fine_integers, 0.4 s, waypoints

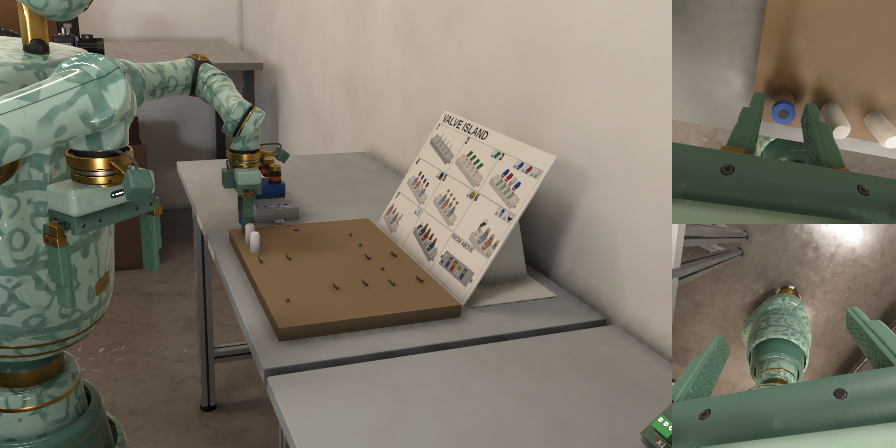R 311 -340 182, 0 0 -100, -50 -86 0, 110. L 347 295 28, 0 0 -100, 37 -93 0, 35. Base. Camera 607 -1057 520, -5 94 -34, 100 6 3
31088,-34028,18193,-30307,8200,-19,11000,34677,29462,2833,30856,5843,44,3542,0,0,0

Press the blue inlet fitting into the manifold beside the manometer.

31069,-34027,18202,-30306,8200,-21,11000,34663,29455,2377,30846,5836,83,3542,-18,3,-1
